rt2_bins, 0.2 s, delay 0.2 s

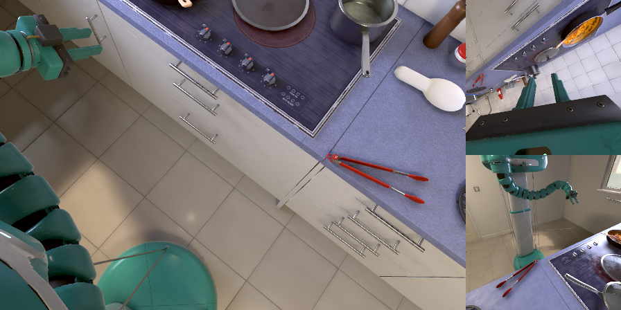R 448 374 427, 83 -14 -54, 29 94 19, 32. Camera 248 -109 1054, 29 15 -94, 61 -79 6

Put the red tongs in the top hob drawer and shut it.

0 141 119 117 156 131 121 181
